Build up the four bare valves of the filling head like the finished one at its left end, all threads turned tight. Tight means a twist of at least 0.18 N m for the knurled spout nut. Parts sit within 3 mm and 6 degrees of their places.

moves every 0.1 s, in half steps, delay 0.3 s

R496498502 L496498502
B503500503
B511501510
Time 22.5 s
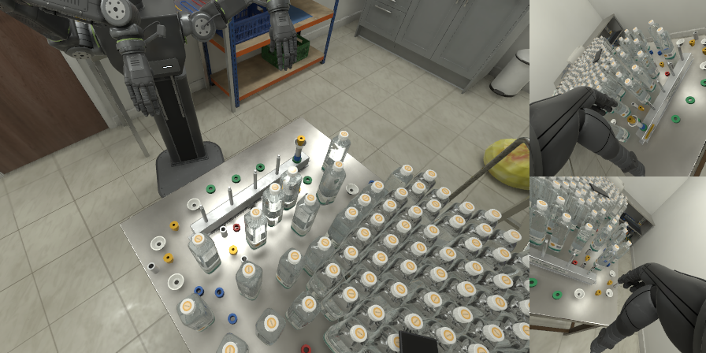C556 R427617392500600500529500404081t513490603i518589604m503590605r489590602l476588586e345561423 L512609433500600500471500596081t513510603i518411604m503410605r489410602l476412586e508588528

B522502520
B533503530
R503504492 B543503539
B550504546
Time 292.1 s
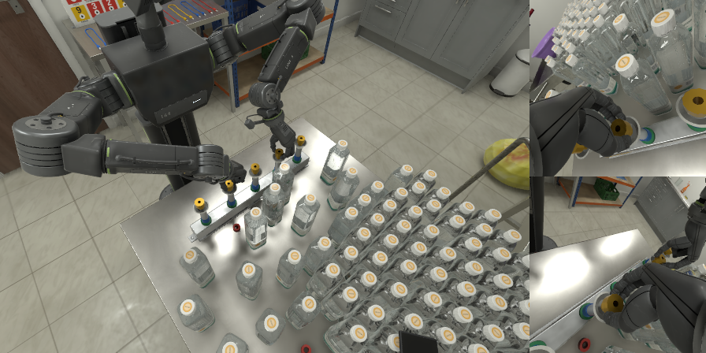C556 R477663354490599487560516578021t513523604i520557605m505555605r492534550l482533546e400594331 L515663386488599510422484561021t512477604i520444605m505443605r492467550l482467545e530583457

R498498498502638496500e568364639 L498498498496640500500
R496498498500624498500i500496499m500495498e559410611 L500498500496624500500r499499499l500499499
R494498499500614500500e539466555 L498498500496614500500
R496500496500622500500r499501499l500501499e528506504 L496498498498622500500
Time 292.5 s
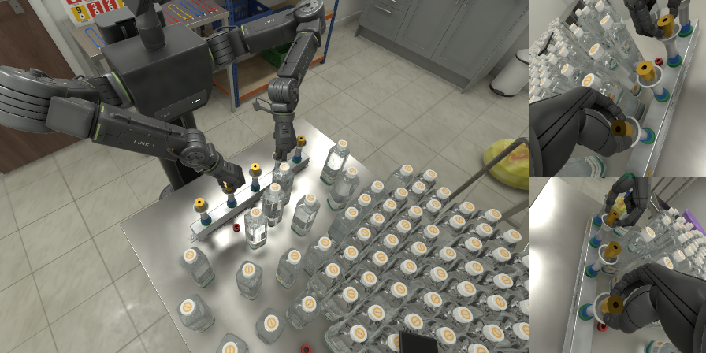C556 R477663354485599499599515504021t512521604i519555605m505554605r492534549l482533544e399576341 L515663386499599516495484599021t513478604i519445605m505444605r492466548l482466544e538598471

R496500498500636498500e527540466 L496498500500636500500
R498500498498650498500i499494498m499492497e538566447 L496498500500650500500t497489497i499507498r500499499
R498498498498656500500e553568459 L496500500500656502500e499514412
R496498498498658500500 L494500500500658502500e486480401
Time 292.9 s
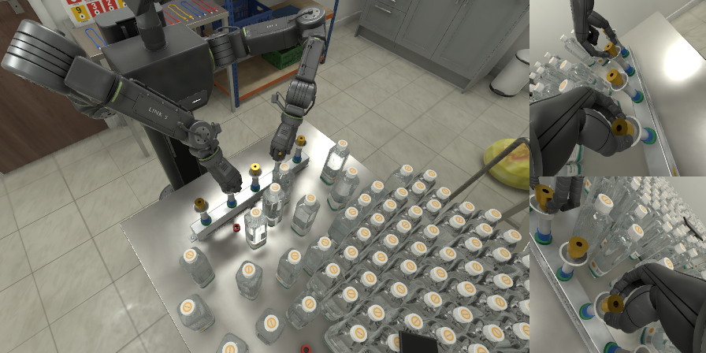C556 R476663354487599509580515442021t512523604i520557605m506556605r492535548l482534543e406565354 L515663386509599512558485580021t514477604i520444605m505444605r491465547l482465543e540604471

R496498500500656502500i499495499m500494498r500501499 L496500500500658502500e469444392
R494498502500656502500e578510546 L494498500502658500500e438390379
R494500502500648502500t503511498i500497500m500496499e573496562 L496498500502650500500t497492498i499505499m500503499e407362375
R496498502500606502500t502503500i500499500m500498500r500500501 L498496500502604498500t499497500i500501500m500501500e418388407
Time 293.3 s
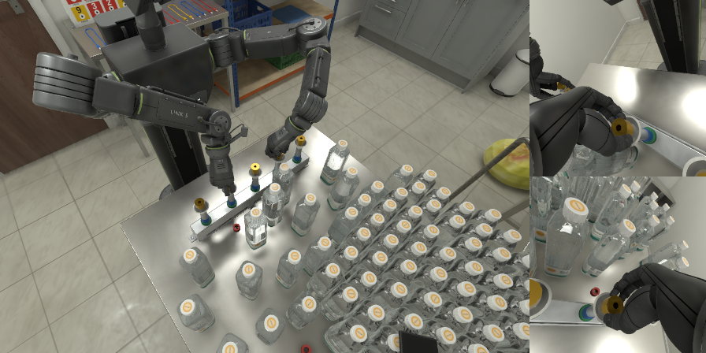C556 R477663354498599514519515403021t512521604i520555604m505554604r491535547l482535543e413574348 L515663386514599503597486520021t514477604i520444605m505444605r492464547l482465543e540606459

R496498502500548500500t501499500i500501500m500500499r500499501e529492534 L498496500502546498500t500499500i500499500m500499500
R498498500500470500500t501499500m500501500 L498498498502470498500t500501500i500498500m500498500e507506511
R500500500502408500500t501498500i500502500m500502500 L498498498504410498500i500498500m500497500e543546555
R500500502502368502500t501498500i500503500m500503500e442502451 L498498500502368500500t499502500i500498500m500497500e562570589
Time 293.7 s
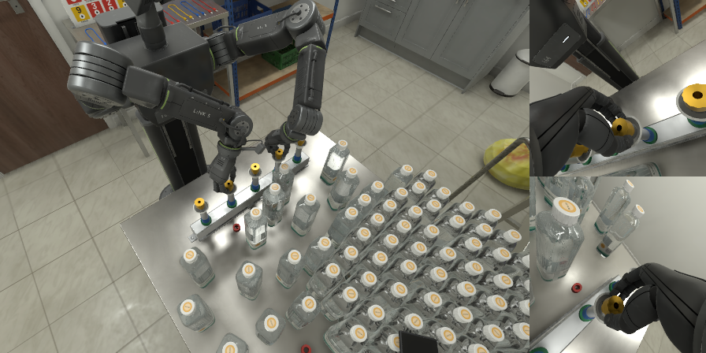C556 R476663354509599511440514421022t510520605i520555605m505555605r491536547l482535543e425574357 L515663386510599490579486440022t514478604i520444605m505444605r492464547l482465543e529589442

R500498504500352502500t501496500i500506500m500506500r500500501l500500501e421524418 L498498500502352500500t499505500i499495500m500494501r500501501l500500501e557570604
R500498504500348500500m500506500r500500503l501498502 L498498500500346500500i500495500l501502502e545562607
R500498502500346498500t501498500r500499503l500499504 L498498498500344500500t499504500r500502505l500502504e528544600
R500498502500346498500i500502501l500499503 L498496498500344502500r500501504l500501503
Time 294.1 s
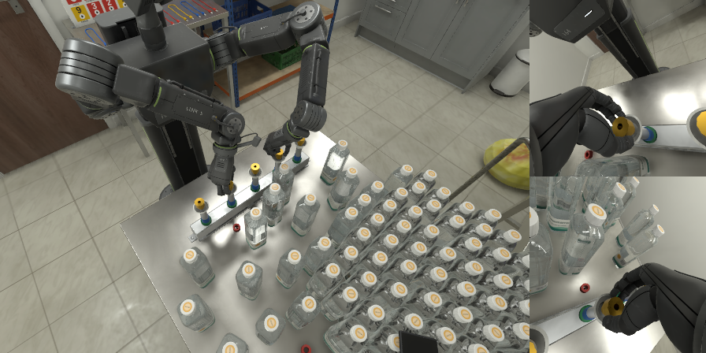C556 R477663354502599514482515403028t511517605i520558605m505558605r492535548l482535543e421572356 L515663386514599497597485482027t514480604i520441606m505441605r492464547l482465543e533592447

R498498504500346498500m500501500r500499505 L498496498498346502500l500500502e504506576
R498498504500346498500r500500504l500500501 L498496500498346502500t499501500r500500502l500500501e501506560
R498498502502346498500l500500501 L498498498498346500500l500500501e499500538
R500498500502346498500r500500502l500500501 L498498498498346500500r500500502l500500501
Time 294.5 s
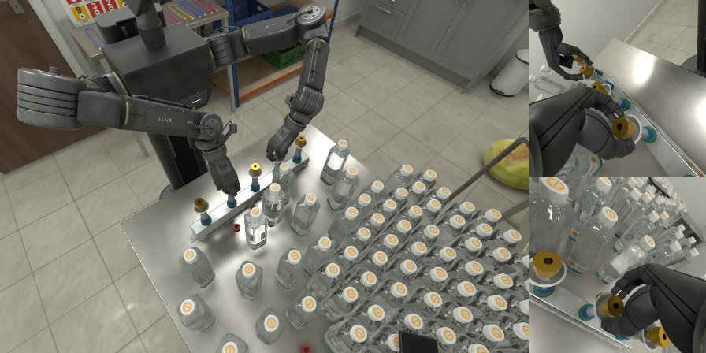C556 R477663354491599512554515417035t512515605i520562605m505563605r492534551l482533546e407577343 L516663386513599509583484554035t513484604i520436606m505437605r492466551l482467546e539599464

R500498500502346498500r500500501l500500501 L500498498498346500500l501500501e497488488
R500498500502346496500l501500501 L500496498496346500500r500500502l501500501
R498498500502346498500l501500501 L502496498496344498500l500500501
R496498502504346498500l500500501e536594475 L502496500498344498500r500500502l500500501e477450412
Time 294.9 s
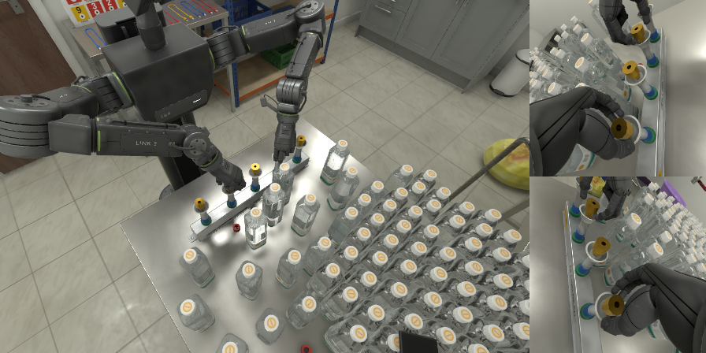C556 R477663355484599500599516498036t512515605i520563606m505563605r492534555l482533548e395585334 L515663386500599516503484599036t513485604i520436606m505437605r492466553l482467548e538599472

R494500502504344500500l500500501e557568491 L500498502500344498500l500500502e451414390
R494500504504344498500l500500501e577538506 L500498504502344498500e422386378
R494500504502344498500t500503500i500496500m500498500e590494525 L500498506502344496500t500497500i500504500m500503500e399380374
R496498504502344498500t500506500i500494500m500495500e600450546 L502496506504342496500t500495500i500506500m500505500e392400381
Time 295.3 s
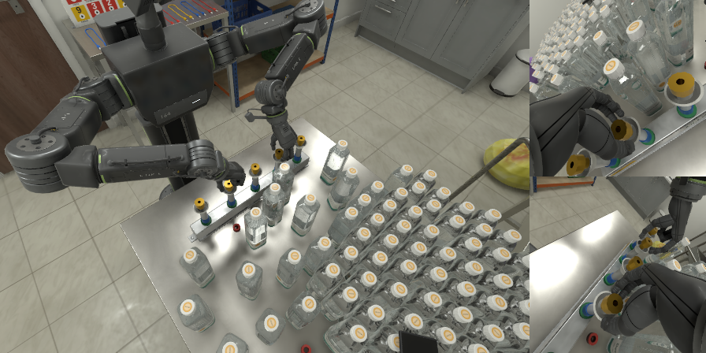C556 R477663354489599488566516573036t512515605i520563606m505563605r492534555l482533549e395602327 L515663386488599509427485566036t513485604i520436606m505437605r492466555l482467549e537595465

R496498504500352500500i500494500e609402575 L502496506504350496500t500495500i500506500m500505500e397426394
R498496502500394500500t500505500i500494500m500495500e584410571 L500496504502390496500t500495500i500506500m500505500
R500496500500442500500t500504500i500494500m500495500 Lt500496500i500506500m500505500
Rt501500500i500498500 L498496502t500496500i500506500m500501500
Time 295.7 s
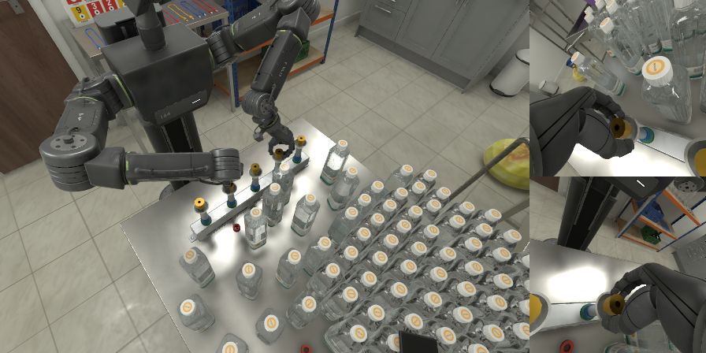C556 R476663354501599485497515599031t512517605i520560606m505561605r492534555l482533550e408603330 L515663386485599499401485498032t513483604i520439606m505439605r492466556l482467550e524578446

Rt500499500i500498499m500495500 Lt500500499i499502500m500502500
Rt500504499i500494498m500499499 Lt500495499i499504499m500504499r500500499l500500499
Rt500510498i499491498m500496498r500500498l500500499 Lt501490498i499506498m500506498r500500497l500500498
R498498500498526500500t501515496i499489497m500494497l501500498 L498498500500526500500t501491498l501500498
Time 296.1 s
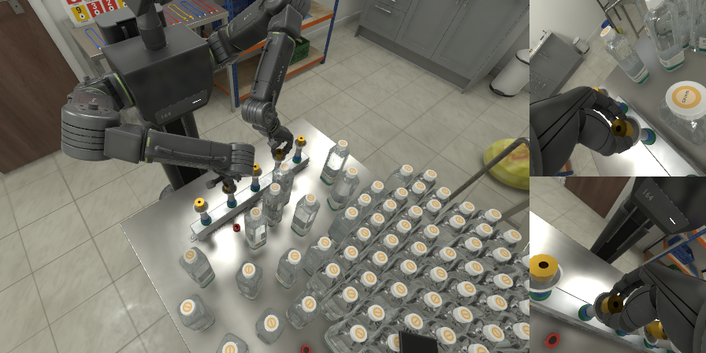C556 R477663354507599488453514587024t513520605i520557606m505556605r492534555l482533550e418592338 L516663386488599493413486453023t513479605i521445606m505442606r492466556l482467550e515573437

R500498500498572500500r500500497e462506477 L498498500500572500500t501491498i499506498l501500498e513494531
R500498500498616500500l501500498e430524458 L498498498500616500500m500506498r500500498l501499498
R500498500500644500500m500493498r500500498l500500498e407538446 L496498498500642500500t500490498r500500498e563528585
R502498500500654498500t503512497r500500498l500500498e402528454 L494498499500652500500t500489497i499506498r500500498l500500498e597574608
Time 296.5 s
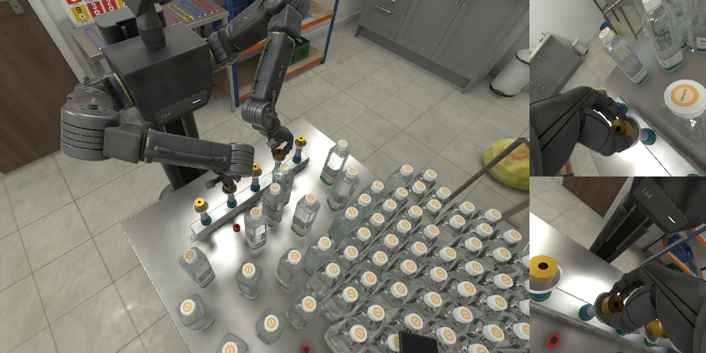C556 R476663354506599487458514589020t512523604i521556606m505556605r492534554l482533548e418592339 L516663386488599494410486458021t513478604i521445606m505443606r492466553l482467548e515572437

R502498498500658498500r500500498l500500498 L494498499500654502500t500488497i499507498r500500498l500500498e615618623
R502498498500658498500e428462498 L496498498498654500500m500507497r500500498e605638624
R500498496502658498500r500500498l500501498e450434520 L498498500498654500500m500508497r500500498l500500498e576628614
R500498498502656496500 L498498500496654500500r500499498
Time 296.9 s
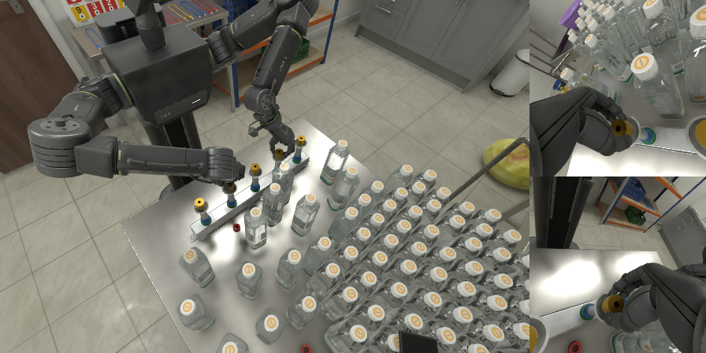C556 R476663354496599485521516597020t511523604i521555606m505556605r492534552l482533546e406596332 L515663386486599504404486522021t513477604i520445606m505443606r492466551l482466546e523575449

R500498500502656496500 L498498500498656500500
R498498498502648496500t501513496i497490497m500495498r500501498l500501499e562346639 L498498500496648500500
R496498496502634498500e565384629 L498498500496636500500
R494498497500622498500e549438584 L498498500496622500500t500487496m500506498r499499499l500499499
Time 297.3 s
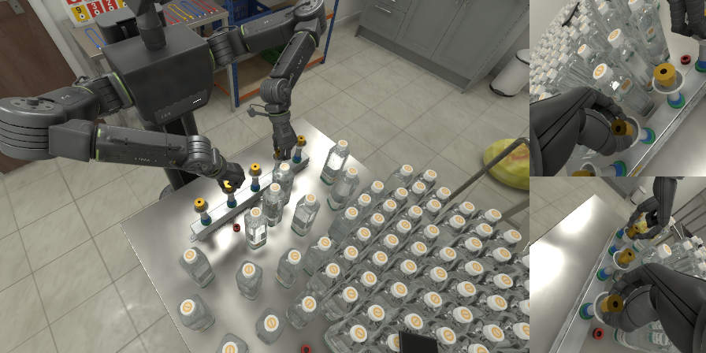C556 R477663354485599494592516535020t514522605i521555606m505555605r492534549l482534544e397586334 L515663386494599515464484592021t513477604i520445606m505443605r492466549l482466544e537595467

R494498497500626500500e532488527 L496498500498624500500
R496498496498638498500e526528480 L496498500500636500500
R496498496498648498500r500501499e532560449 L496498500500648500500e506526433
R496498496498654498500e546568454 L496498500500654502500e501518418
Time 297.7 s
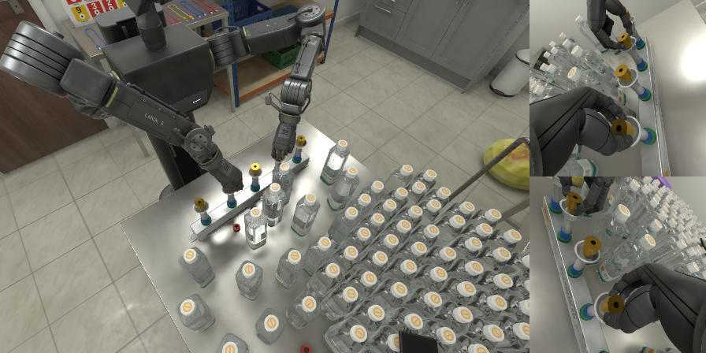C556 R477663354485599506592516463020t513522604i520555606m505555605r492534548l482535543e405566353 L515663386505599513537486592020t514477604i521445606m505444605r492465548l482466543e539602472

R496498498500656498500 L496498500500658502500e490490404
R494498499500656500500e571536508 L496498500500658502500t498489497i498509498r500499499l500499500e475456394
R494498500500656502500e577514538 L494498500500658502500e448406382
R494498502500654502500t503514497i499493498m500497499r499501500e575506552 L494498500502656500500t498490497i498508498m500505498e413364373
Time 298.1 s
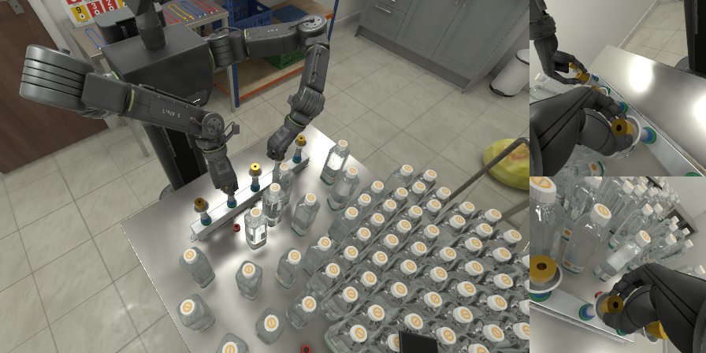C556 R477663354495599514536515408021t513521604i520554605m505554605r492535547l482535543e410572349 L515663386514599505592485537020t514477604i521445606m505444605r491464547l482465543e541607464

R494498502500620500500t502506499i500497499m500499499r500501500e558496551 L498496500502620500500t499495499i499503499m500502499e411376395
R496498502500568500500t501500500i500501500m500499500r500499500 L500496500502566498500t499499500i500499500m500499501r500501500l500501500
R498498500500492500500t501498500m500501500r500499500 L498496498502492498500t499500500i500498500m500498501e492488495
R500498500500424500500t501498500i499501500m500501500 L498498498502424498500t499501500i500498500m500497500e538540549
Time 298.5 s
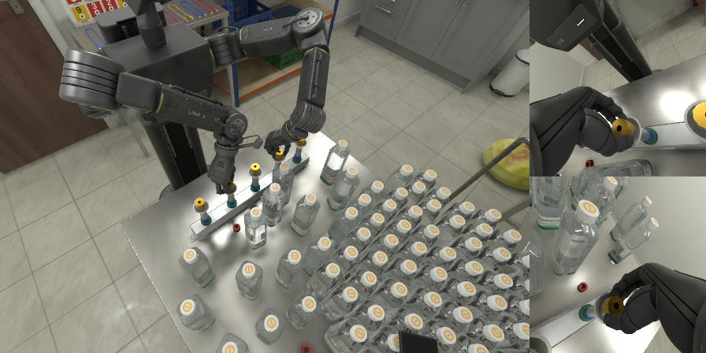C556 R477663354506599513453514413021t511521604i520554605m505555605r492536547l482535543e422575353 L515663386511599492587486453021t515478604i520446606m505445605r491464547l481464543e534596447

R502498502500378500500t501498500i500502500m500502500e449492466 L498498500502378498500t499502500i500498500m500497500e557562584
R500498502502356500500t500497500i500504500m500504500e428510436 L498498502502354500500t499504500i500497500m500495500e561574601
R500498504502348500500t500495500i500508500m500507500r500500503l500498502e414534413 L498498500500348500500t499506500i500493499m500495500r500501503l501501503e547566606
R498498502500346498500t500497500r500499503l501498503 L498498498500346500500t498504500i499495499e533548602
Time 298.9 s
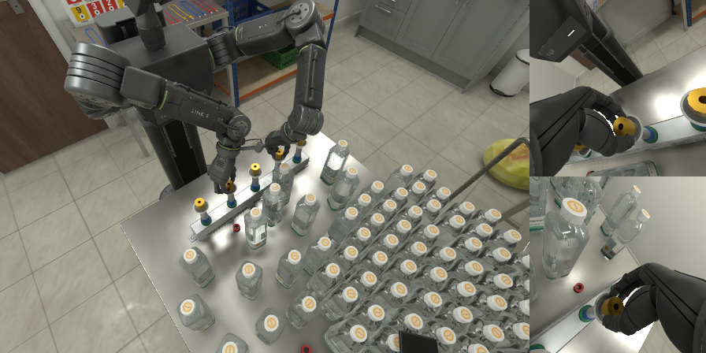C556 R477663354506599513457514411025t512518604i520555605m505556605r492535547l482535543e424574357 L515663386512599494589486457025t515479604i521442606m505442605r491465547l481465543e530588443

R500498502500346498500r500499506l500499505 L498498496500344500500r500501506l501501505
R498498502500346498500l500499504 L498496498498344500500t499501500i499500500e505506580
R498500504500346498500r500500502 L498496500498346500500e501504564
R498500502502346498500t501501500r500500502 L498498500498346502500r500500502l500500501e500504544
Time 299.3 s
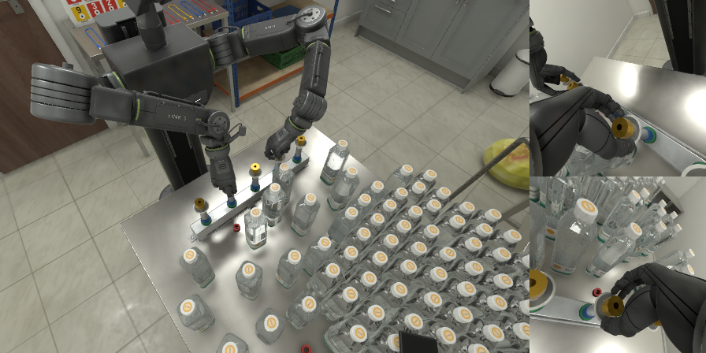C556 R477663354493599514538515409036t512514604i520563605m505563605r492534550l482533545e412577345 L515663386514599506591485538036t514484605i520436605m505437606r491466550l482466545e538599459

R500498502502346498500l501500501 L498496498498346502500r500500502l500500501e500500522
R500498500502346498500r500500502 L500498498498346500500l500500501
R500498500502348496500 L500496498498344498500
R498498500504346496500l500500501 L502496498496344498500l501500501
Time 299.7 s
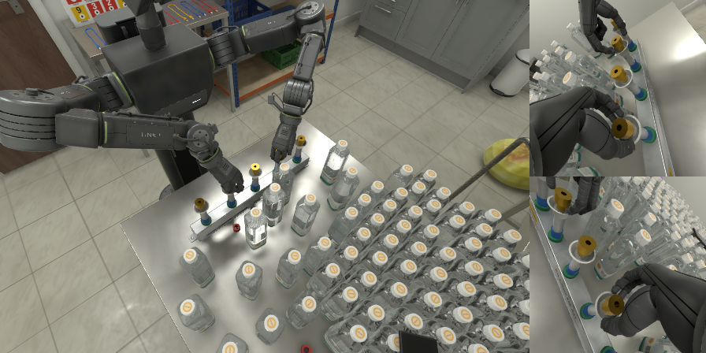C556 R476663355485599505590516461036t512514604i520564605m505563605r492534553l482532549e398583336 L515663386507599514539484591036t513485605i520436605m505437606r491466553l482467548e539599471

R496498502504346498500e528596472 L502498500498344498500e481458419
R496500502504344498500e553572488 L502498500498344498500e461432399
R496498504502344498500e572546502 L500498502500344496500e432398381
R496500504502344498500t500501500i500498500e588506519 L500498504502344496500t500499500i500501500m500502500e407384375
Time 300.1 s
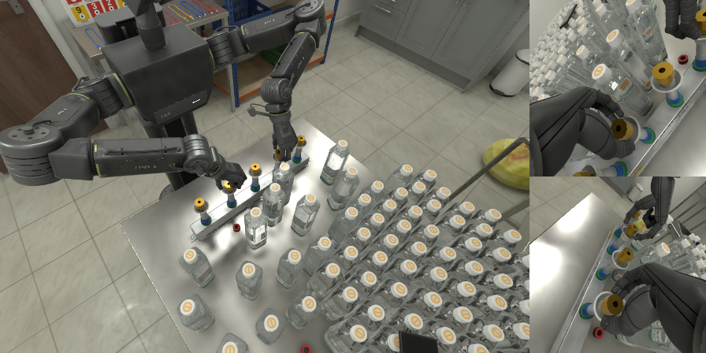C556 R477663354485599492589516542036t513515604i520564605m505563605r492534555l482533550e393597328 L515663386493599514457484589036t513485605i520436605m505437606r491466555l482467549e538596468

R494498504502344498500t500505500i500495500m500496500e598464538 L500496506504344496500t500495500i500505500m500505500e396396380
R494500504502346500500i500495500e610410569 L501496508504344496500m500505500e393418391
R498498502500380500500t500505500i500494500m500496500e593402575 L500494506502378496500t500495500i500505500m500506500e417448419
R500496500500428500500t500504500i500494500m500496500 L500496504500424498500t499496500i500505500m500500499
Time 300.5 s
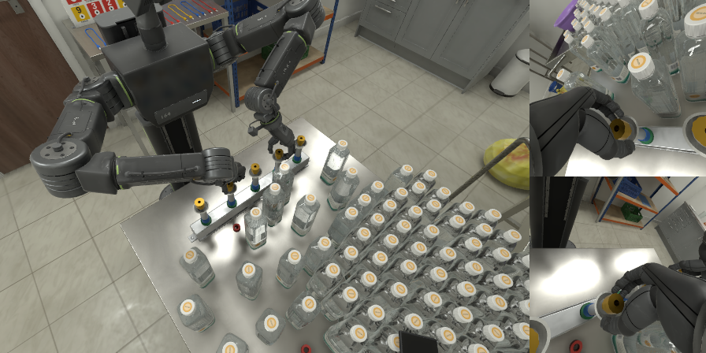C556 R476663354496599485525515596036t513515604i520563605m505563605r492534555l482532550e403606328 L515663386485599503405484525036t513485605i520436605m505437606r491466555l482467550e529583452

Rt500504500i500494500m500496500 Lt499496500i500505500
Rt500504500i500499500m500496501 Lt500496500i500505500
R498498498498498500500t500499500m500496500 Lt500498499i500501499m500502500
Rt500503499i499495499m500499499 Lt501494499i499503499m500504500r500500499l500500499
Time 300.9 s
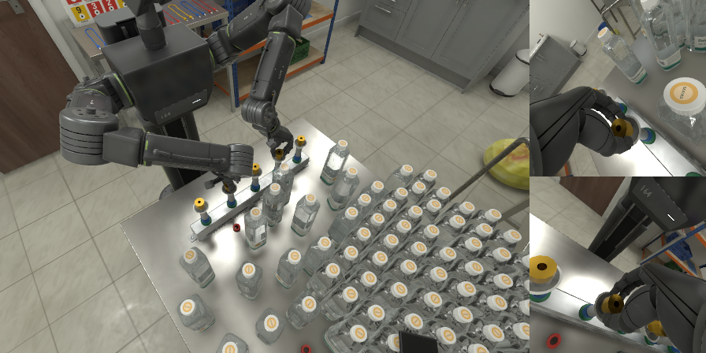C556 R477663354507599488454514588024t513521605i520557606m505558605r492534555l482532550e417593337 L515663386487599493413485454025t513479605i520443605m505441605r491466555l482467550e516573438

R498500500498514500500t500508498i499492498m500497498r500500498l500501498 L498498500500514500500t501490497i499506498m500506499r500500497l500500498
R500500502498558500500t501512497i499491498m500495498l501500498 L500498500500558500500t501489497e508496521
R500498502500604500500t501512497i499491498m500494498r500500497l501500498e439520463 L500498498500604500500t501491498l501500498
R500498502500638500500t502512497i498491498m500493498l501500498e413534449 L498498498500638500500r500500498l501500498e559526577
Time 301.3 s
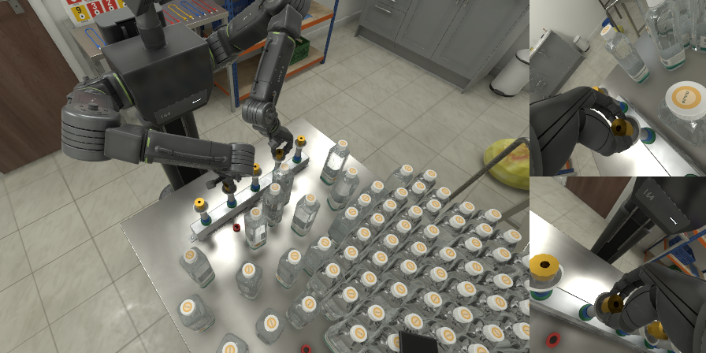C556 R476663354507599488452514587023t513522604i520557606m505557605r492534555l482533550e418592338 L515663386487599493414486452022t513478604i520443605m505442605r491466555l482467549e515572437

R502498500500652498500r500500498e401540448 L496498498500652500500t501490498m500504499r500500498e591564603
R502498500500656498500r500500498l500500498 L496500498498654500500t500488497i499506499m500505499r500500498l500500498e608602617
R502498500502656498500r500500498l500500498e423470492 L496500498498654500500t500487496i499507498m500506498r500500498l500500498e603626622
R502498498502656498500e443440515 L498498498498654498500r500500498e582628616
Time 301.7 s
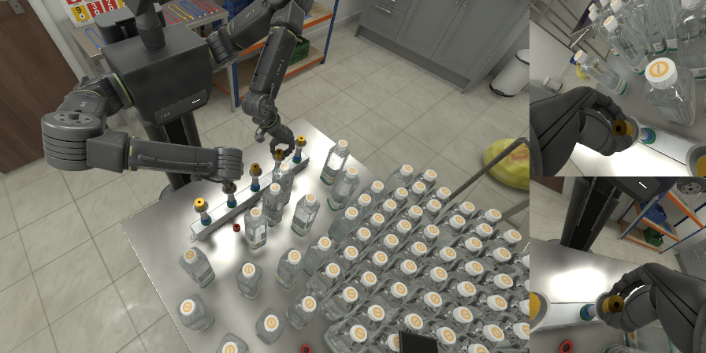C556 R476663354499599485504515599020t512523604i520556606m505556605r492534552l483533547e411594334 L515663386485599501401485505021t513477604i520444605m505443605r492466552l483467547e518572443

R502498498502656496500t501513496m500495498r500500498l500500498e471412541 L498498500498654498500r500499498l500499498
R500498498502656496500 L498498500498656498500t502487496r500499498
R500498498502650496500e557342636 L498498500498652500500
R498498498502638498500r500501499l500501499e572366639 L500498500496640500500
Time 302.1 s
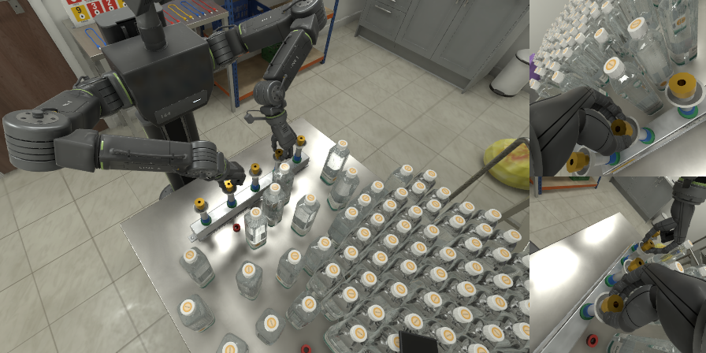C556 R477663354487599490579516560020t513523604i520556606m505556605r492534550l482533545e398591332 L515663386491599512440484578021t512477604i519445605m505443605r492466549l482467545e535590462

R496498496502626500500e561416605 L500498500496626502500
R496498496500624500500e540474545 L498498498496622500500
R496500496500634500500e527518492 L496498498500632500500t498487496r500499499l500499499
R496498496498646498500t503513497r499501499l500501499e529552457 L494498499500644500500
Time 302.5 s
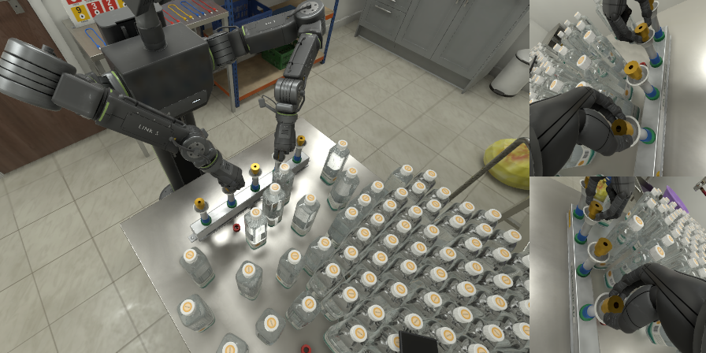C556 R477663354485599502597515483021t512522604i520555606m506555605r492534549l482533544e403569348 L515663386503599515517485597021t514477604i520444605m505444605r492465548l482466543e539600472

R496498496498654498500e542566450 L494498500500654502500t496488496e504526423
R496498496498656498500e558560469 L494498500500656502500e495504410
R494498499500656500500 L494500500500658502500e479468397
R494500500500656500500e575520530 L494500500500658500500e458426387
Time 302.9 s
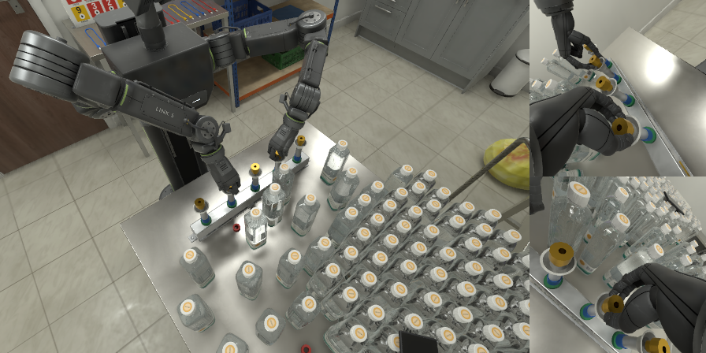C556 R477663354491599512560515422021t512522604i520555606m506556605r492535548l482534543e408568352 L515663386512599509578485561021t515477604i520444605m505444605r492465547l482465543e540605468

R492500503500656502500t503515496m499497499r500501499e577502556 L494498500502658500500e425378376
R494498502500634502500t502508498i500496499m500498500r500501500e568490565 L498496500502634500500t498493498i500504499m500502499e410370387
Rt500501500i500499500m500499500r500499500 Lt500498500i500499500m500499500
R496498500500516500500t500499500i500501500m501500500r500499500 L498496500502516498500t499500500i500498500m500498500
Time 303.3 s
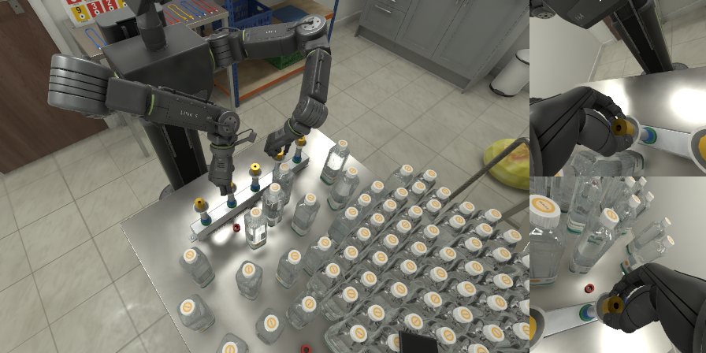C556 R477663354503599514479514403021t512522605i520554606m506555605r491535547l482535543e418576350 L515663386513599496597486479021t514477604i520444605m505444604r492465547l482465543e538603454

R498498500502444498500t500498500i499501500m500501500e482486500 L496498500502444498500t499501500i499498500m500498500e521520530
R500500500502390498500t501498500i499502500m500502500e455492470 L496498500502390498500t499502500i499498500m500498500e552558572
R500498502502360500500t501498500i500503500m500503500e432512435 L498498500502360500500t499502500i500498500m500497500e562574599
R502498504500348500500t500494500i500509500m500507500r500500503l500500502e419528416 L500496500502348500500t499505500i500496500m500495500r500501502l500501501e553572606
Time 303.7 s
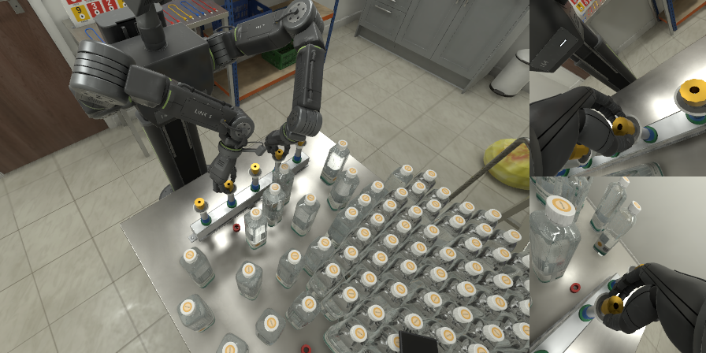C556 R476663354508599511441514420023t511520605i520555606m506556605r491535547l482535543e426574358 L515663386510599491580486442024t515478604i520442605m505443604r492465547l482465543e528587440

R500498502500346498500t500495500i500507499r500499503l500499503 L500498498500346500500r500501505l500502504e537554605
R500498502500346496500t500498500m500504500r500499506l500498505 L498498498500344500500t499504500i500497500m500497501r500501505l500501503e522534598
R498498502500346498500l500499503 L498498498498346502500t499502500l500500504e509512586
R498498504500346498500l500500503 L498496500498346502500l501501503e502504570
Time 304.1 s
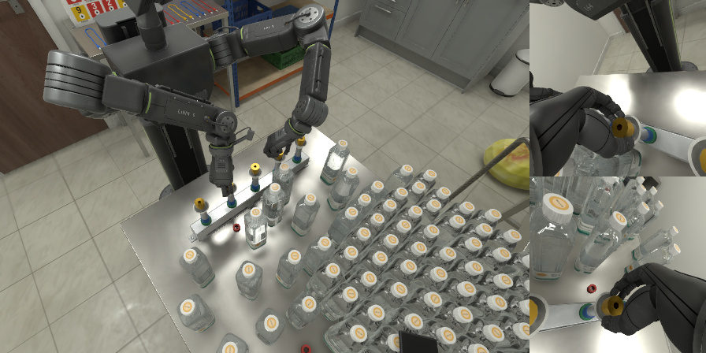C556 R477663354497599515512515402033t512516605i520561606m506561605r491535548l482535544e416574350 L515663386514599502598485512031t514482604i520439605m505438604r492465548l482465543e536596454

R498498504500346498500r500500502l501500501 L498496500498346502500r500500502l501501503e500504552
R498500502502346498500r500500502l501500501 L498498498498346500500r500501502l501501502e498498526
R500498500502346498500l501500501 L498496496498346500500r500500502
R500498500502346496500l500500501 L500496498496344500500r500500502l500500501
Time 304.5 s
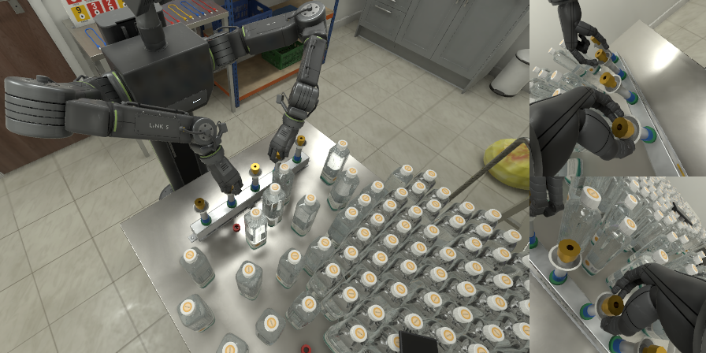C556 R477663354486599508582516445036t512515605i520564605m506563605r491534553l481533548e402579340 L516663386509599512555485582036t513485604i520437605m505436605r492466552l482467548e539600469

R500498500502346496500l500500501 L500496498496344498500
R496500502504346498500 L502498500498344498500e479452421
R496500502504344498500e547586482 L502498500500344498500e468438400
R496500504504344500500e566558497 L502498502500344498500e442410384
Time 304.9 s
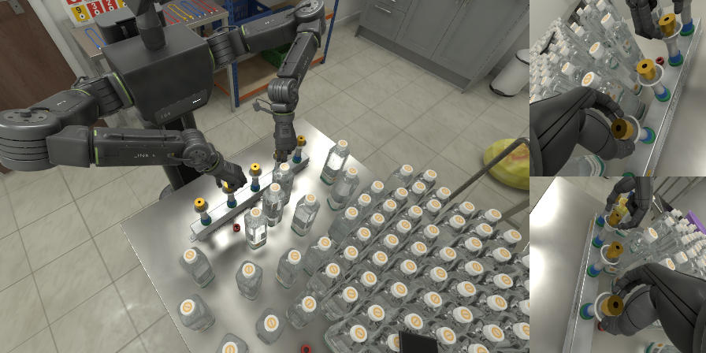C556 R477663354484599495595517527036t512515605i520564605m506563605r492534555l482533549e394591331 L515663386496599515473485595036t513485604i520437605m505436605r492466555l482467550e538598471

R496498504504344498500e584520515 L500498504502344496500e417396376
R496498504502344500500t500506500i500496500m500495500e595476534 L500498506502344496500t500495500i500504500m500505500e395392376
R494498504502344498500e605428559 L500496506504344496500e390410383
R496498504500366500500i500496500m500495500e599402576 L500494506502364496500i500504500m500505500e408440407
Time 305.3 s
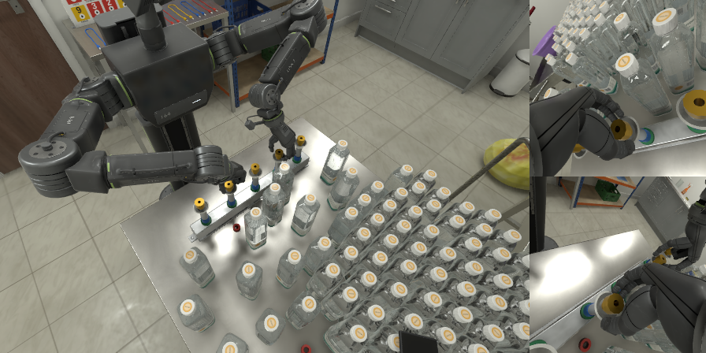C556 R476663354493599486541516590036t512515605i520564605m506563605r492534555l482533549e399605327 L515663386486599506410485541036t513485604i520437605m505436605r492466555l482467550e534589458

R498496500500414500500t500505500i500496500m500495500e569420562 L500494504502410496500t499496500i500504500m500506500
R500496500498458500500t500502500i500496500m500495500 Li500504500m500506500
Rt500500499i500496500m500495500 Lt500497500i500504500m500501499
Ri500496500m499500500 Lt500501500i500504500m500500499
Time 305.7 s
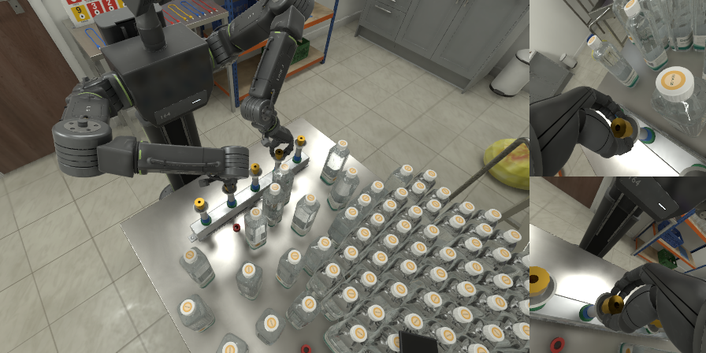C556 R476663354504599487469514594027t512520605i520560605m506559605r492534555l482533549e414598334 L515663386486599496406486470028t513481604i520440605m505441606r492466555l482467550e518574440

Rt500506499i500499500m500498499 Lt501500500i500501500m500502499
R498500498500506500500t501511498i499497499m500495498r500500498l500500499 L498500500500504500500t500495499i500502499m500506499
R498500500500544500500t501511498i499496499l501500498 L498500500500544500500t501489498i499504499m500508498r500500498l500500498
R498500500500592500500r500500497e447516468 L498500498500590502500t501488497i499505498m500508497e517496541
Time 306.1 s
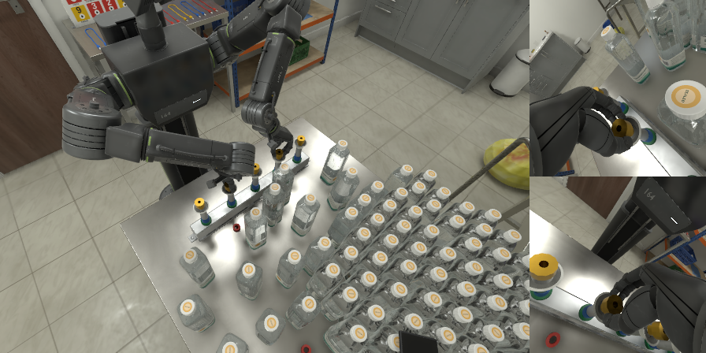C556 R477663355507599487452514586024t512520604i520557606m505556606r492534555l482533549e418592339 L515663386488599494413487452024t513479604i520444606m505442605r492466555l482467550e515572437

R498500500500630500500i500495499m499494498l501500498e420530453 L496498498500630502500i499505499r500500497l501500498e546512570
R500500500500648500500t502511497i500494498m499493497r500500498l500500498e403542446 L496500498500648502500t500488497m500507498l501499498e578546596
R502498500500654498500t503512497r500500498 L496498496498654500500t500487497i500506499m500508498r500500498e604588616
R502498500500656498500t503513497i499494498m500492497r500500498l500500498e419480487 L496500496498656500500r500500498l500500498e609622623
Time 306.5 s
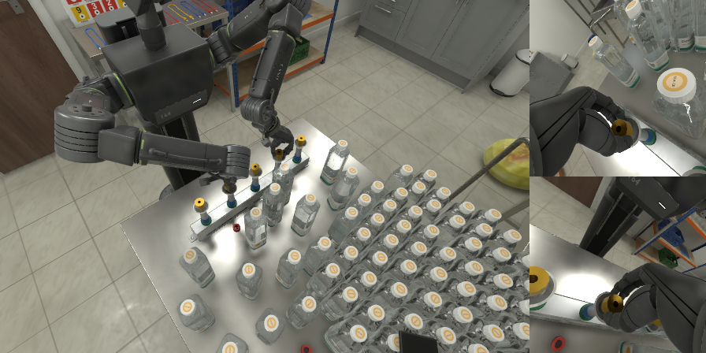C556 R477663354503599485478515596021t512523604i520557605m506556606r492534553l482533548e415592337 L516663386486599498403486478021t514478604i520445605m505444605r492466554l482467548e516572439

R500498498502658498500r500500498e436448507 L496498498496654500500m500509497r500500498l500500498e595636623
R500498498502656496500m500493498r500500498l500501498e458426528 L496498500498654500500r500500498
R500498500502656496500r500501498 L498500500498654500500
R500498500502652496500 L496500500498654500500t500487496r499500498l500499498
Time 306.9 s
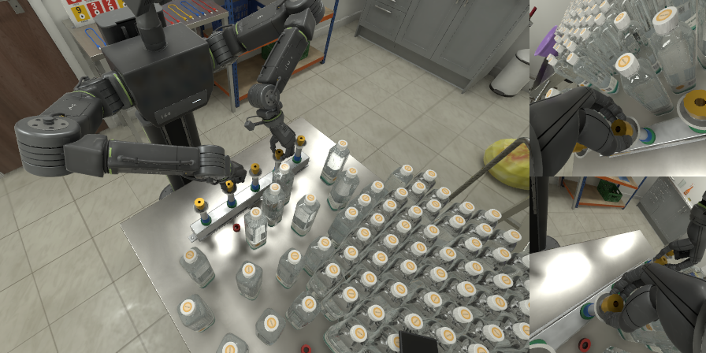C556 R477663354491599486549517586020t513523604i520557605m505556605r492534551l482533546e401594331 L515663386488599508415485550021t513477604i520445605m505444606r492466552l483467546e530582456

R498498498502642498500e568358639 L498500500496644500500
R496498496502630498500e564404615 L498498502496630500500
R496500496502622500500t502514496i499495499m500494498r500501499l500501499e543460561 L498498500496622500500i499504499m500507497r500499499l500499499
R496500496500630498500e531506505 L498498500498628500500
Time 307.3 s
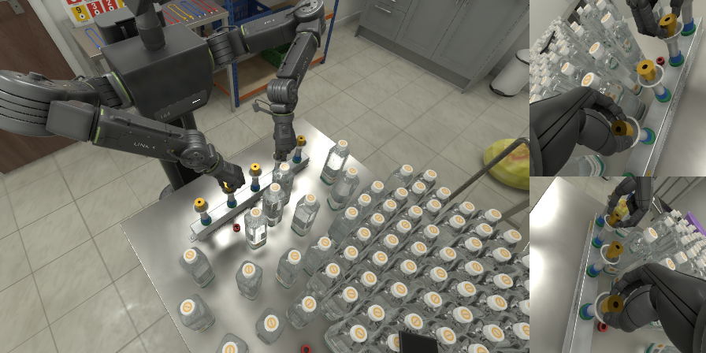C556 R477663354485599497597516517020t513522605i520556605m505555605r492534549l482534544e399577340 L515663386498599516483484597020t513478605i520446605m505445605r492466549l482466544e538597470

R498500498498642498500e529544465 L496500500500640500500
R498500496498652498500e538566449 L496500500500650502500e506528429
R498498496498656500500e553566461 L496500500500656502500t498487496r500499499e499518414
R496500498500656500500 L496500500500658502500e488490403
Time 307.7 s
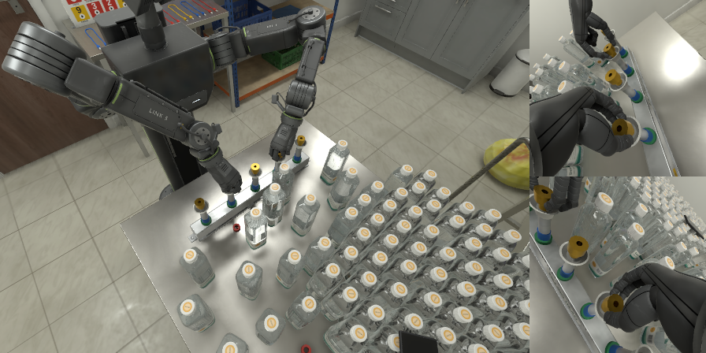C556 R476663354487599510579516441020t512524604i520557605m505556605r492535548l482535543e407566354 L515663386509599511559486579021t515478604i521445605m506445605r492465548l482465543e540604471

R494500500500658502500 L496500500500658502500e469446390
R494500500500658502500e578506548 L496500500500660500500e436386377
R494500502500646502500t502511498i500498500m500496499r500501499e574494564 L498498500502646500500t498491498i499504499m500505499e407360377
R494498502500600502500t501503500i500499500m500499500r500501500 L500496500502600498500t499497500i500501500m500501500e420390410
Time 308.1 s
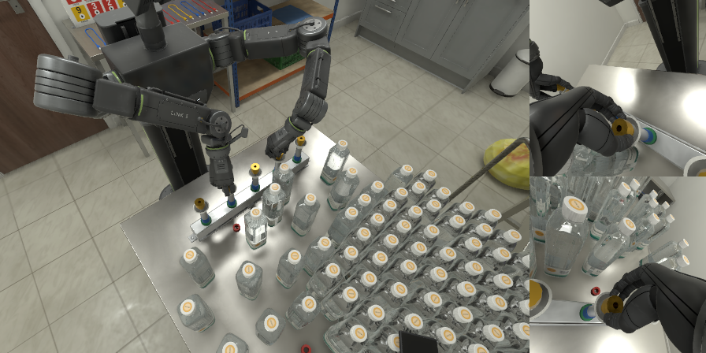C556 R477663354500599515507515401021t512522604i520555605m505555605r492535548l482535543e414575348 L515663386514599500599486507021t515478604i520445605m506445605r492465547l482465543e540607459

R496498500500540502500t501499500i500501500m500501500r500499500e525492534 L500496500502538498500t499500500i500499500m500499500
R498500500500466502500t501498500i500501500r500499500 L498498498502464498500t499501500i500499500m500498500e509506515
R500500500500408500500t501499500i500502500m500502500 L498498498502408498500t498502500i500498500m500498500e543544559
R500500502500372500500t501499500i500503500m500503500e444500453 L498498500502372498500t499502500i500498500m500497500e560566589
